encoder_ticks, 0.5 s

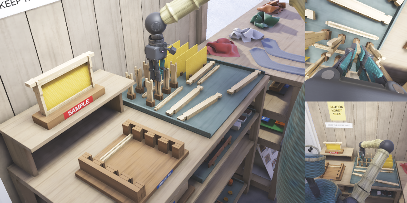R joints 131 30 34 96 -52 -59 38, 793 -215 986, 1 2 -100, 0 100 2, 10. Torso joints 612. Base. Camera 83 707 1614, 53 -65 -55, -80 -60 -5
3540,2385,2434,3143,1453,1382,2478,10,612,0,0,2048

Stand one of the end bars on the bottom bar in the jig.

3565,2389,2445,3137,1468,1348,2470,0,612,0,0,2048
